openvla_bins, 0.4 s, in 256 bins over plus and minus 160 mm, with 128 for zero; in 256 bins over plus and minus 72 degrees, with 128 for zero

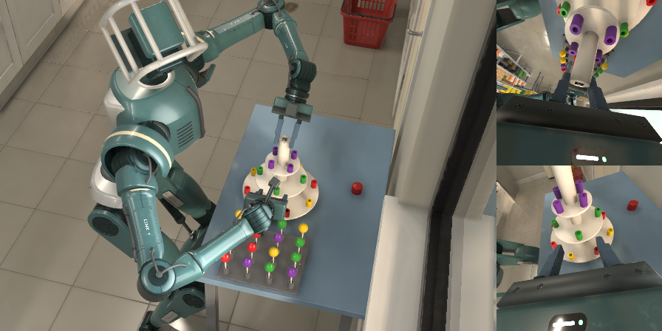R 69 87 1907, 23 -24 94, 96 21 -18, 61. L 102 -67 1923, -25 96 10, 96 27 -11, 34. Base. Camera 1577, 2 -69 -72

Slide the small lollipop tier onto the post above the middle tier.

128 128 128 128 128 128 142 128 134 134 128 128 128 0 128 128 128
